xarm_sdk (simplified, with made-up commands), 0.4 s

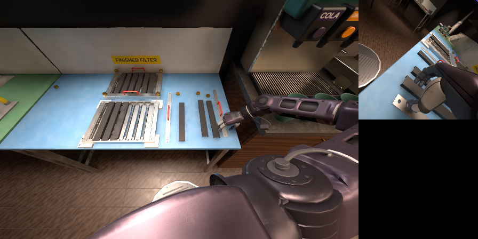R 313 -344 55, 2 3 -100, 33 94 3, 36, tips 13 15 105, 20 63 105, 5 64 105, -8 34 55, -18 33 50. Base. Head -20 56. Camera 116 -27 575, 53 -19 -83, -34 -94 0
arm.set_servo_cartesian([313.5, -343.7, 55.0, 178.1, 0.5, 160.5])
arm.set_gripper_position(378)
arm.move_thumb(12.9, 15.2, 104.6)
arm.move_index(20.0, 63.4, 104.9)
arm.move_middle(5.5, 63.8, 105.2)
arm.move_ring(-8.1, 34.1, 55.0)
arm.move_little(-18.0, 33.0, 49.9)
base.move(0.0, 0.0, 0.0)
head.move(-20.0, 55.9)

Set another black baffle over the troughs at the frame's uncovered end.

arm.set_servo_cartesian([388.2, -343.4, 48.6, 179.3, 0.4, 161.4])
arm.set_gripper_position(414)
arm.move_thumb(12.9, 13.4, 104.6)
arm.move_index(20.0, 65.1, 104.9)
arm.move_middle(5.5, 65.5, 105.1)
arm.move_ring(-8.1, 34.1, 54.6)
arm.move_little(-17.8, 33.0, 49.1)
base.move(-0.1, 0.0, 0.0)
head.move(-19.9, 55.9)
